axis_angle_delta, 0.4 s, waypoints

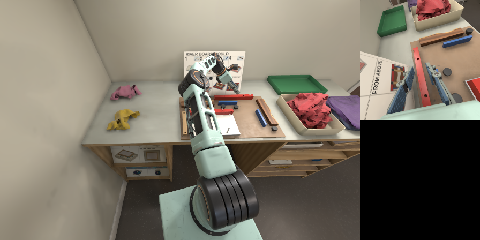R 622 -428 102, -16 -69 -71, -98 21 1, 40. Base. Camera -6 116 670, 62 -15 -77, -24 -97 0

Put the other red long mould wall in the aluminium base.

position: 0.6 -0.8 -5.9; rotation: -0.22 -0.69 0.69 0.7
base: 0.0 0.0 0.0
